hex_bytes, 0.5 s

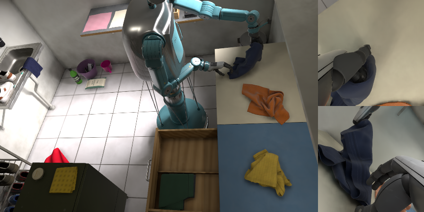R 151 1265 1108, 55 82 -11, 81 -57 -16, 46, tips 15 17 124, 21 77 125, 4 77 125. L 353 1172 1139, 9 47 -88, 6 -88 -47, 0, tips 54 -100 78, 23 -47 56, 5 -46 54. Base. Camera 2121, -19 79 58, 97 24 0

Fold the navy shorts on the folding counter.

80B83784D80C8017F085C800800800800800800800800800800800800800800800FFF800800800800800800800800800800800800
